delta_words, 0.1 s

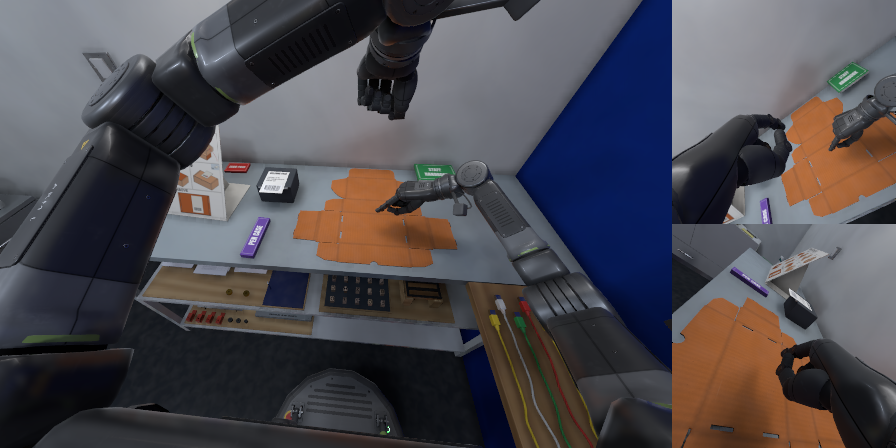R 185 494 475, -25 97 8, -91 -26 33, 0, tips 33 78 95, 28 105 124, 5 40 64, -10 37 59, -22 38 54. L 87 182 372, 0 100 0, -8 0 -100, 0, tips 33 -78 95, 28 -110 121, 6 -40 64, -10 -38 59, -22 -38 55. Base. Head 5 47. Camera 1404, 0 75 66, 100 0 0

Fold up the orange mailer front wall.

R left 20 down 40 away 25 ccw 3t500500500i500504497m500500500r500500500l500500500 L left 7 down 51 near 25 tipaway 0t501499500i500500500m500500500r500501500l500500500 B500500500 E499500
